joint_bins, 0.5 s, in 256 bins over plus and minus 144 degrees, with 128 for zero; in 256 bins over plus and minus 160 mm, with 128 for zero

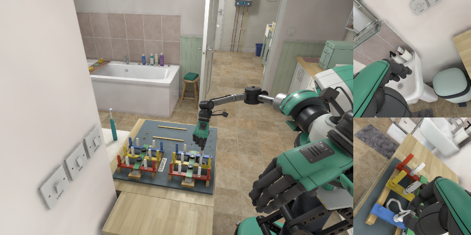R joints 63 69 -56 101 106 -65 -48, 489 -248 102, 4 2 -100, 34 94 4, 0, tips 16 37 124, 16 57 125, 6 45 63, -10 43 56, -22 42 51. L joints 118 58 -55 86 -100 111 -157, 471 347 483, 0 0 -100, -100 0 0, 96, tips 15 12 123, 21 -106 124, 4 -106 125, -13 -107 122, -28 -104 102. Torso joints 251. Base. Camera 707 603 831, -8 -84 -53, -100 9 1

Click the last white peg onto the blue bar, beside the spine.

127 128 128 127 128 129 127 1 128 128 127 128 128 128 128 128 128 128 128 128 128 128 128 128 128 128 128 128 128 128 255 128 128 128 128 128 128 128 128 128 128 128 128 128 128 128 128 128 128 128
